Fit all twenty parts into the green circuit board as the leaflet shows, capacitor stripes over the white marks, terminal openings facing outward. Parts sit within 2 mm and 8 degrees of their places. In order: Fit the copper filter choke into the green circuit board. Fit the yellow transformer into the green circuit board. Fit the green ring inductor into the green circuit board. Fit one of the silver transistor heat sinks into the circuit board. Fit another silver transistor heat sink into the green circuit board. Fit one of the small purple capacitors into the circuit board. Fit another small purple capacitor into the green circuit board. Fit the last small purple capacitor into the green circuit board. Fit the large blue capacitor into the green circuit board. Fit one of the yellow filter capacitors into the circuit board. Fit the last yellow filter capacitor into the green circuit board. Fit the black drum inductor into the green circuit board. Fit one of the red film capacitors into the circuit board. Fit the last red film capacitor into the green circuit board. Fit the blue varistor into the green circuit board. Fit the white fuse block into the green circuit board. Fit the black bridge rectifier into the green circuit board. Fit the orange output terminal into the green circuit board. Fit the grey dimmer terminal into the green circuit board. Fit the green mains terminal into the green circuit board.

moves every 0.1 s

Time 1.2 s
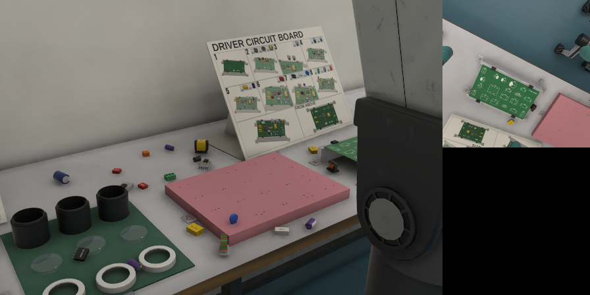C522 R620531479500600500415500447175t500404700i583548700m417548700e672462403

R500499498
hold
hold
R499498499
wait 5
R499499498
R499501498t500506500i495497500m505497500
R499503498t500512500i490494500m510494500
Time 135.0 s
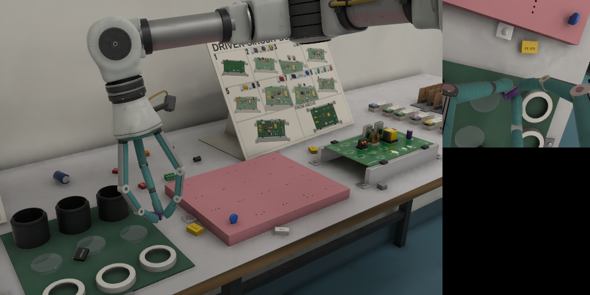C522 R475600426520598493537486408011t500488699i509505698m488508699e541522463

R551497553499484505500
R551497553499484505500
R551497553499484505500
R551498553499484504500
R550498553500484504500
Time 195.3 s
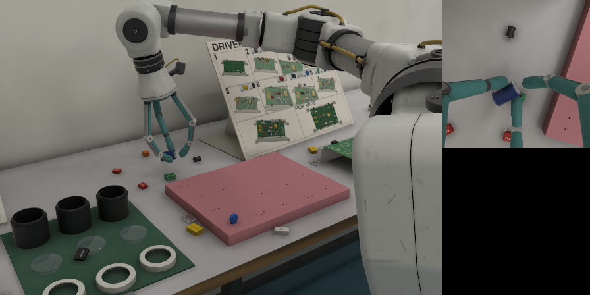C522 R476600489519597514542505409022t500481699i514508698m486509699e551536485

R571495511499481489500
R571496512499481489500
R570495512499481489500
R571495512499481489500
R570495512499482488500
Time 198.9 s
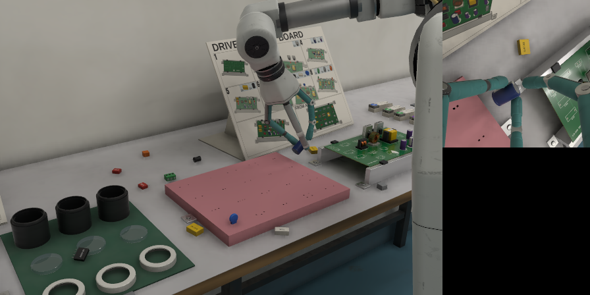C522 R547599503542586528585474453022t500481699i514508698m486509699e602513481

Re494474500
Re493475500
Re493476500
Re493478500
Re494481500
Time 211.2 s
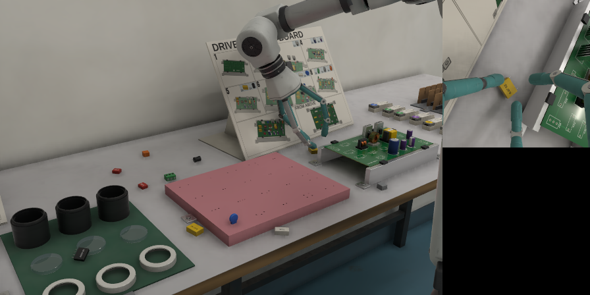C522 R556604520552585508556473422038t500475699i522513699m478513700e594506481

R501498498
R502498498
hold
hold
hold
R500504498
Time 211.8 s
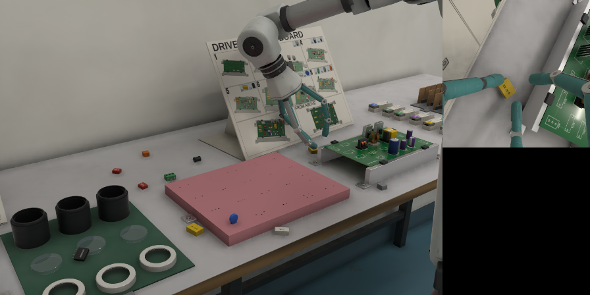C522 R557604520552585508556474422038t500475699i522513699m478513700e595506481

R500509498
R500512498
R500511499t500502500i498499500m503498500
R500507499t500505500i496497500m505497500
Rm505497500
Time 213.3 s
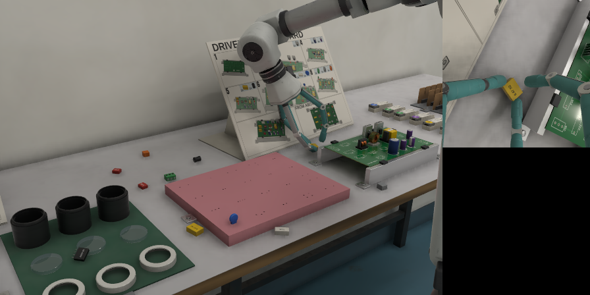C522 R557606520552585509556474421028t500479699i517509699m483511700e594507481

R494482496502507503500
R487487493504514507500
R480490491506522510500
R475493489507527512500t500502500m502497499
R472494488506530512500
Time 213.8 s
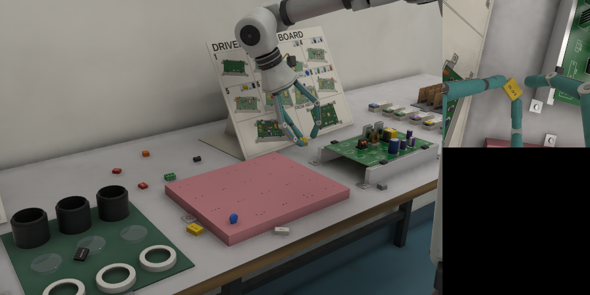C522 R549602516542591502535486407028t500479699i517509699m483511700e595506481

R470494488505531512500
R470494488504531512500
R470494488503532511500
R471495488502532510500e497498500
R470495489501532510500e495500501
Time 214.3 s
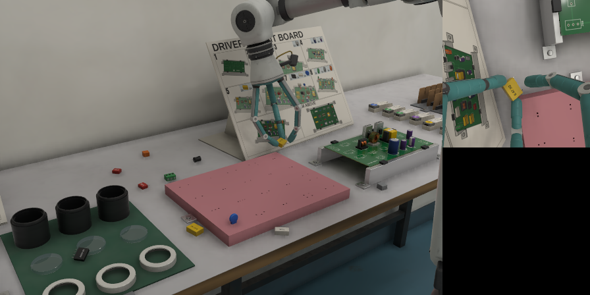C522 R534601511525596491489493401028t500479699i517509699m483510699e595506481

R470494489500532509500
R475495490499528507500
R480496492498522505500
R488497495499513504500
hold
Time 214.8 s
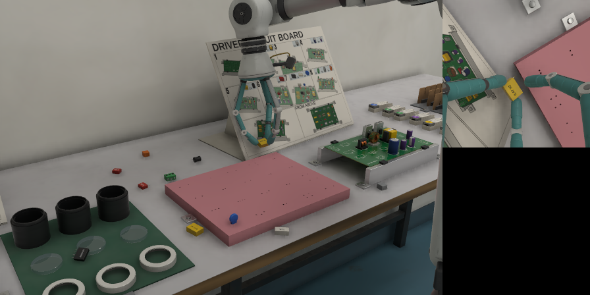C522 R524600508513598483458490410028t500479699i517509699m483510699e593506481

R499498498500502501500
hold
hold
R501503497
R503508496
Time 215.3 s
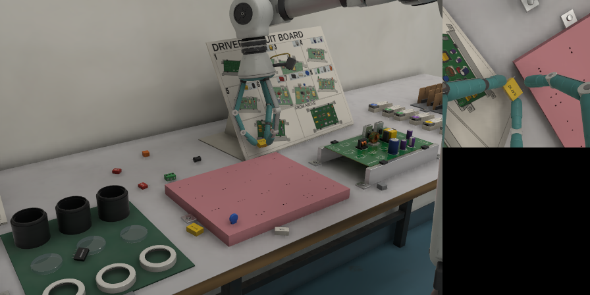C522 R524601507511598483457489410028t500479699i517509699m483510699e594506481

R503512495
R504511494
R506504490501500500500
R508495487503500501500
R511492484504500502500
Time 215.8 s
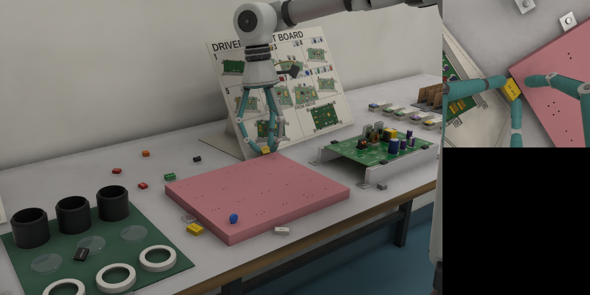C522 R526603504511598485457491410028t500479700i517509699m483510699e596507481

R511492483503500503500
R508495487502500502500
R504496493
R499493499
R498488503
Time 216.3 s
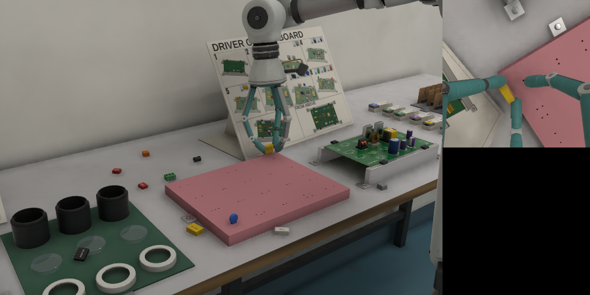C522 R528601501509599487457492410028t500479700i517509699m483510699e603506480

R502486503
R511487500501500500500
R528490494503500500500
R544491489505501500500
R559491485507501501500
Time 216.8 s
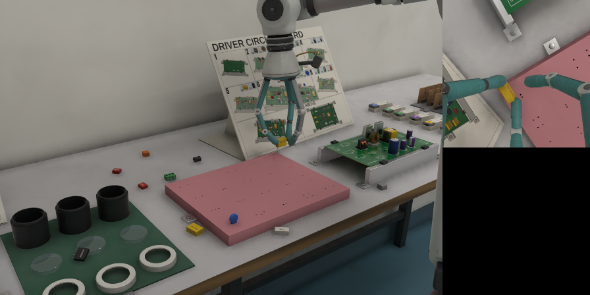C522 R536597501509599490457495410028t500479700i517509699m483510699e612506477

R567490484507501501500
R570490482508501501500
R570490482507501500500
R561491484506501500500
R549494487505500500500e546507463
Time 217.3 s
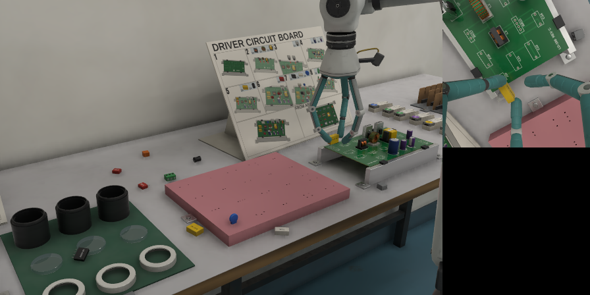C522 R565594495507600501455504411028t500479700i517509699m483510699e641506461

R532500491503500500500e530509474
R519506494502500500500
hold
R503503498
hold
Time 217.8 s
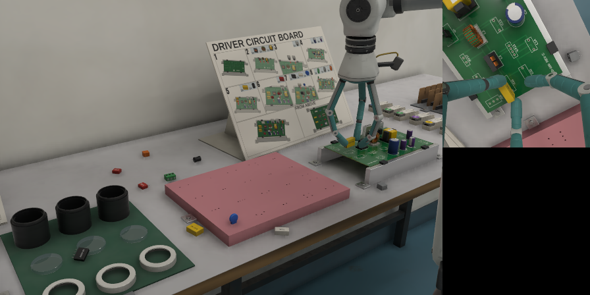C522 R574595493506600505455507411028t500479700i517509699m483510699e649508454

hold
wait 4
R499499499
hold
hold
hold
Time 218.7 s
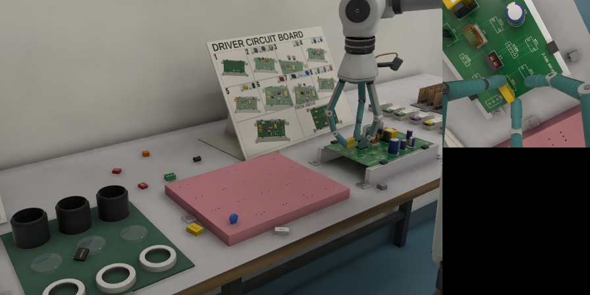C522 R573595493506600505455507411028t500479700i517509699m483510699e649508454

R500502498502499500500t500504499i498499500m503497499
R501504497503497499500t500505499i497499500m504496499
R501504497m505496499
Ri498499500
hold
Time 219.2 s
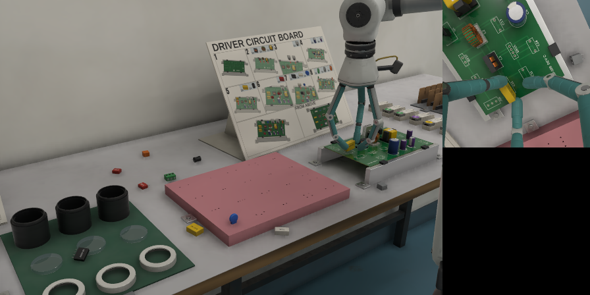C522 R574597493507599507458510410024t500480699i514508698m484511700e649508454

hold
R501499499501501502500
R501499500501502503500m504494499
hold
hold
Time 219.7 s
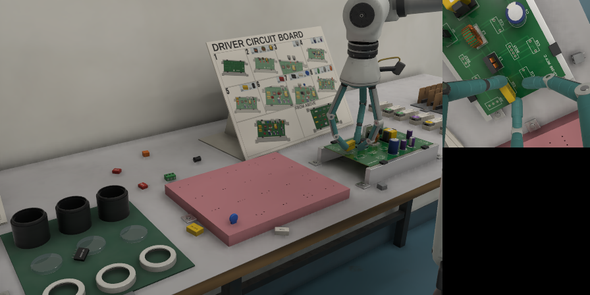C522 R574597493505600508456509411024t500480699i513508698m484511700e651508453

hold
R500498499500500501500
R501498499500501502500
hold
R500498498
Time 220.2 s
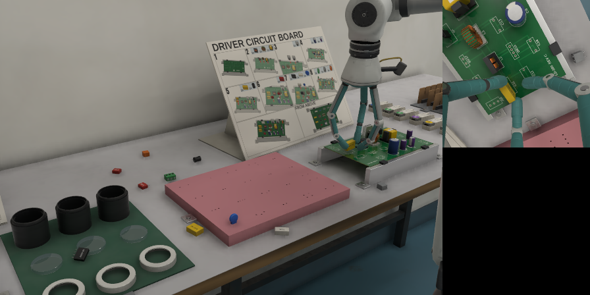C522 R574597494503600508455508411024t500480699i513508698m484511700e652508452

Rm503494498
hold
hold
R501501499500499500500
R501504499
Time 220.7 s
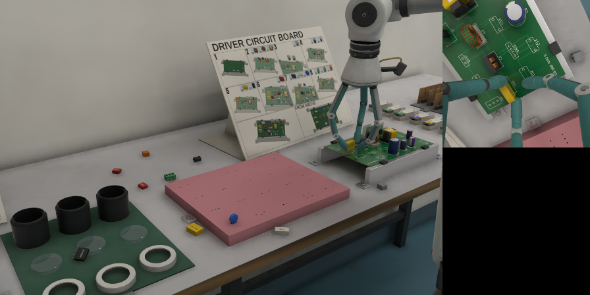C522 R574597493503600508455508411024t500480699i513508698m483510700e652508452

R501504499499499500500
hold
hold
hold
R500498499
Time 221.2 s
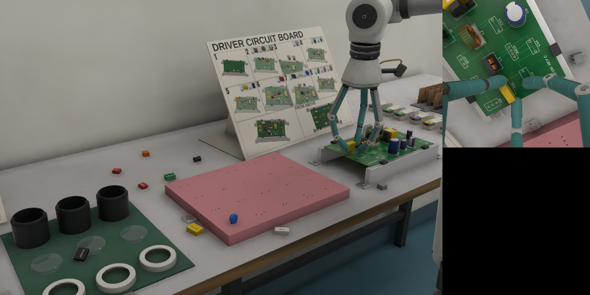C522 R574598493503600507456507411024t500479700i513508698m484510699e652508452

R500496499
Rt500505498i499499499
hold
hold
Rt500504499i501500500
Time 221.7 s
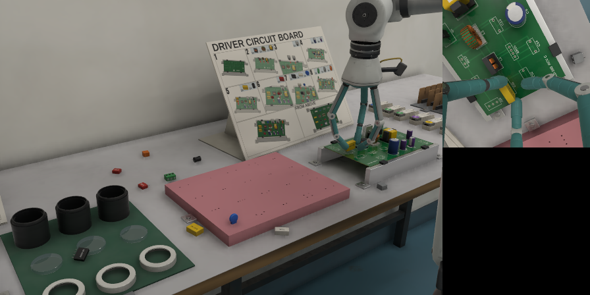C522 R574597493503600507456507411024t500480699i513507698m483510700e652508452

hold
hold
R499498499500499499500
R499497499500498498500
hold
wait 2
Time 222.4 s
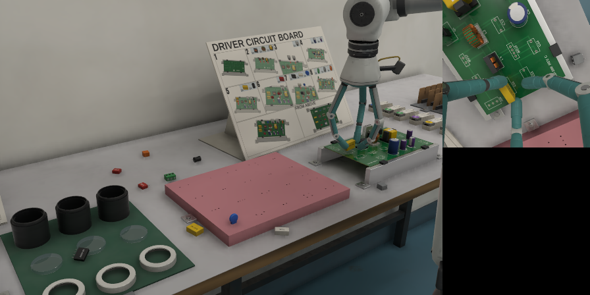C522 R574597494505600507458508410024t500480699i513507698m483510700e651508453

R500502498
R500504498499500501500
R500504498
hold
hold
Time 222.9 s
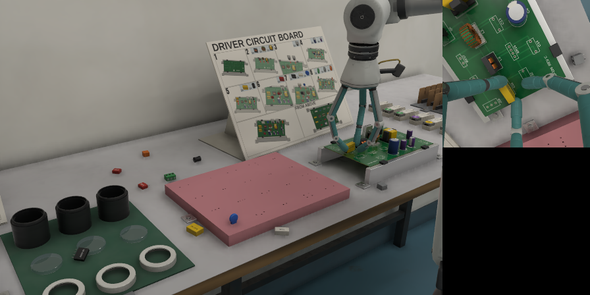C522 R574598493504600506458507410024t500480699i513507698m483510700e651507453

hold
R500499499
R500500500t500503499m503496498
Rt500501500m501499500
Rt500499500m499500500
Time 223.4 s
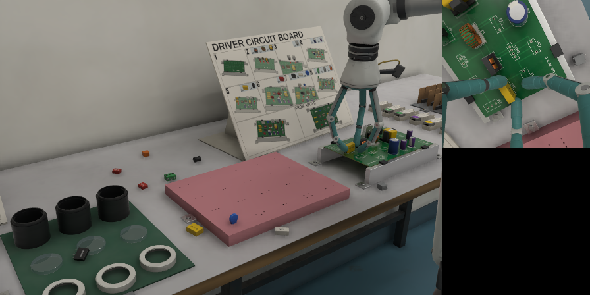C522 R574599494504600506457507410025t500479699i513507698m483511700e651507453

Rt500499500i501501500m499501500
Rt500498500i502501500m498501500
Rt500498500i503502500m498501500
Ri502501500
Ri502501500m498501500
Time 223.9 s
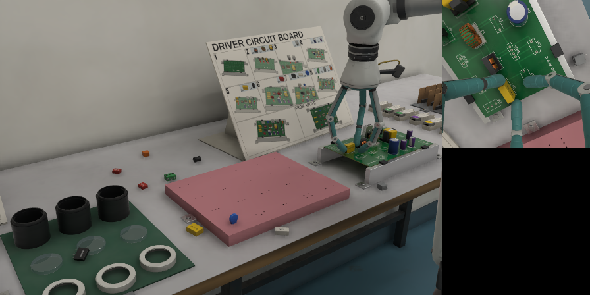C522 R574599494504600506458507410030t500477699i516509698m480512700e651507453

Ri503502501
Ri504502501
Ri503502502m500499500
Ri502502501
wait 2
R500490498
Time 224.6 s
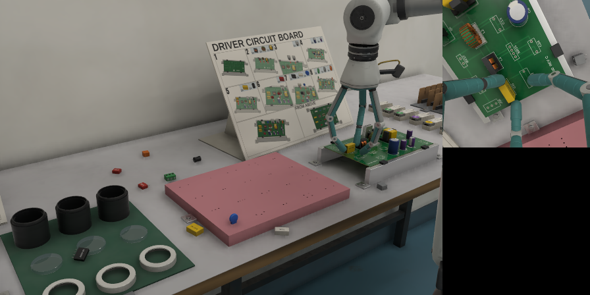C522 R574599494504600506458507410034t500476699i520512699m479512700e651507453

R500482498
R497477496500499500500e501502499
R491479492500497500500t500497501i503501500m498501500e498504502
R480486484500495500500
R468494476499492500500t500498500i502501500
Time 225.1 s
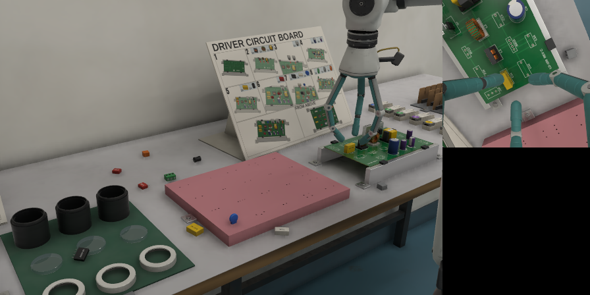C522 R571592491503600506460507409038t500474700i522513700m478513700e650508453

R456501467499490499500
R447504460499488500500
R441506456498486500500
R439506454498485500500
R439506453498485500500
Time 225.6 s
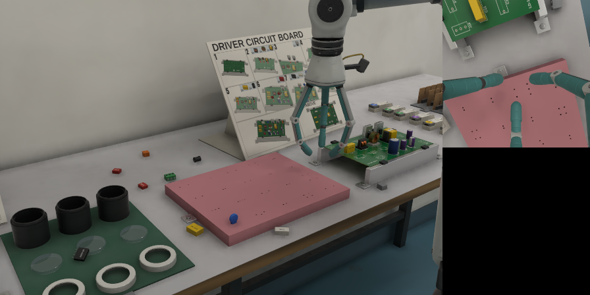C522 R552593477503600505475505403039t500474699i523513700m477513700e634506467

R439505453498486501500
R439505453498486501500
R440505453498486501500e430496526
R439505452498485501500e426497521
R439505453499485501500e424497516
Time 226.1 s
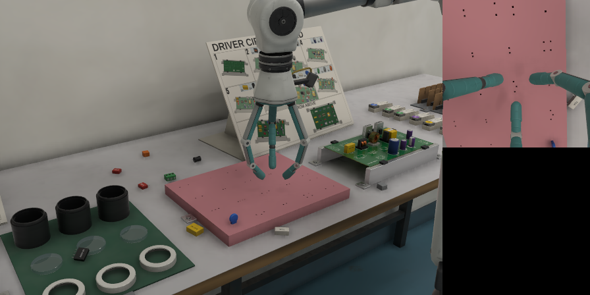C522 R522596455502600503499503400039t500474699i523513700m477513700e602505480

R440505451499486501500e423501510
R440506451499486501500e422502504
R440505452498486501500e424503498
R443505454498486501500e429505493
R452507460499488502500e441507490
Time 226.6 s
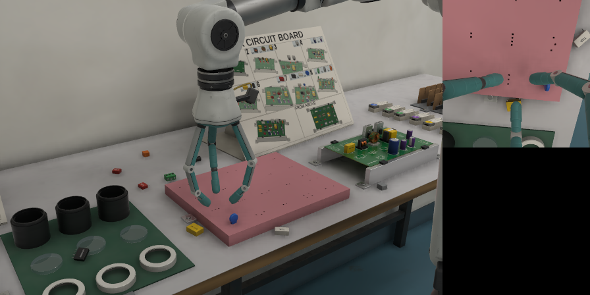C522 R496599435502600501521501402039t500474699i523513700m477513700e566505481

R463509468499491502500e457507491
R476514479
R487517489499497501500
R495513495
R499506498
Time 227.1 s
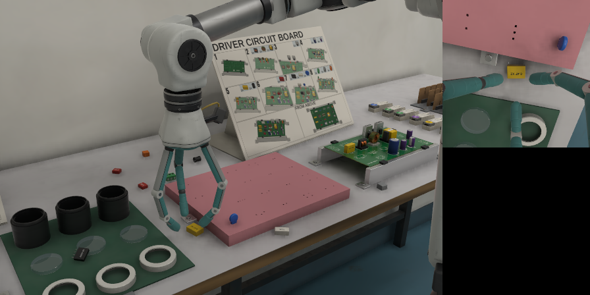C522 R485605426500600500529500404039t500474699i523513700m477513700e553509478

R501501499
hold
hold
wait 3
R501499498
hold
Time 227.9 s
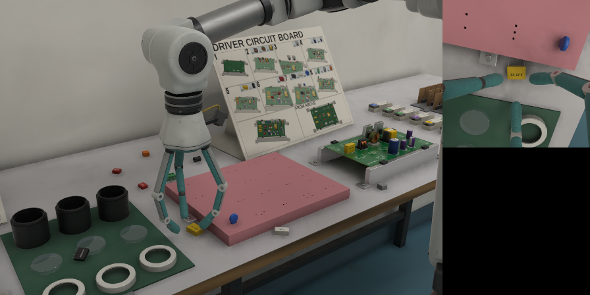C522 R485606426500600500529500404039t500474699i523513700m477513700e553509478

hold
hold
R501505499
R501510499
R500513499
R500511499t500502500i497499500m503498500
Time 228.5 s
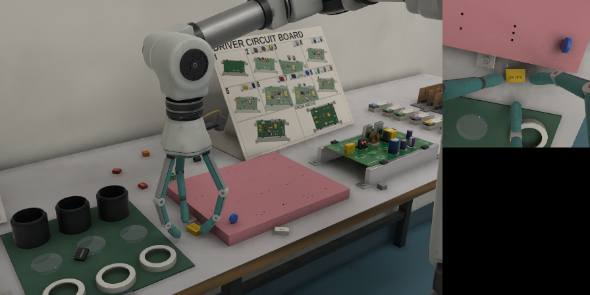C522 R485609426500600500529500404039t500474699i523513700m477513700e553510478

R500507499501500500500t500504500i496497500m505497500
Rt500504500i496497500
Rt500504500i496497500m504498500
Rt500501500i499500500m501500500
Rt500501500i497499499m503498499
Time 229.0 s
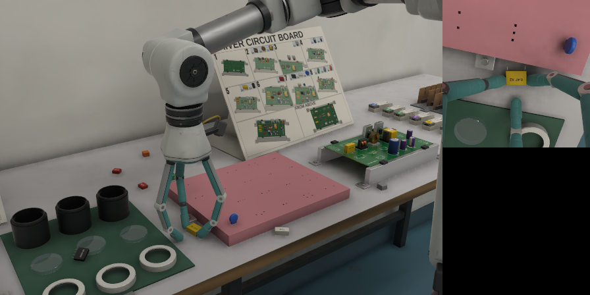C522 R485611426500600500529500404029t500478699i518511700m482510700e552511477

Rt500502499i497498499m503498499
hold
hold
R500493498
R500485499
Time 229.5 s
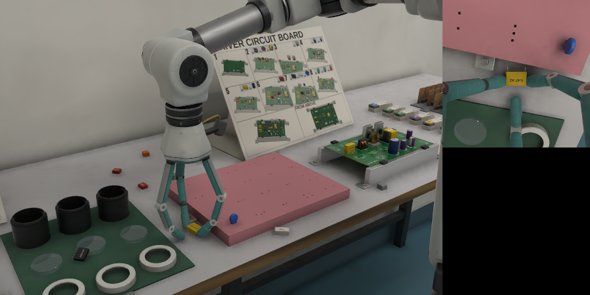C522 R485610426500600500529500404026t500479699i517511699m485508699e552511477

R499477500500502500500
R498474504500504500500
R494478514500511500500
R488485525500519500500
R482491541500531500500e510495503
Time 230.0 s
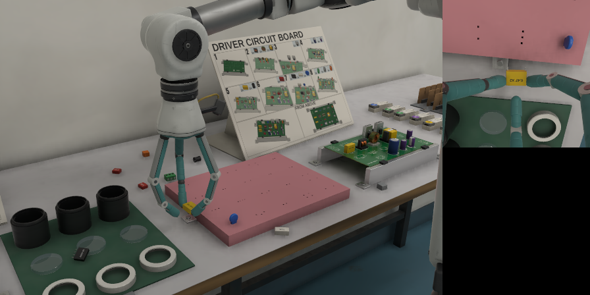C522 R483602430500600500518500402026t500479699i517511699m485508699e554508478

R476494554500541500500e507495502
R473494563500547500500e507498502
R473494565500548501500e503500501
R477495558501543501500
R481496547501535501500
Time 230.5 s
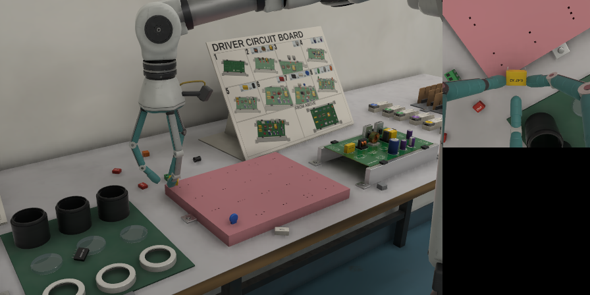C522 R471600458500600500450500414026t500479699i517511699m485508699e556507479

R488501530501524500500
R493506517501514500500
R497506507501507500500
hold
hold
